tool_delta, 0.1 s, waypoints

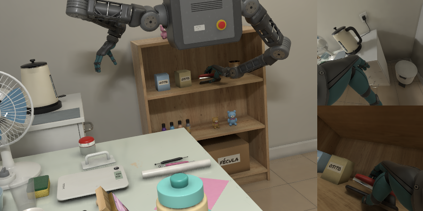R 263 540 2479, -61 63 48, -26 -73 63, 52, tips 14 11 124, 21 78 126, 4 77 125, -13 75 121. L -324 333 2089, 2 99 17, 79 -12 60, 96, tips 15 12 123, 21 -106 124, 4 -106 125, -13 -107 122. Base. Camera 583, -3 27 96, 99 11 0

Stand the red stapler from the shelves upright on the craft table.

R500496501485499492485t500518498i500491499m500494499r500497499 L500500499
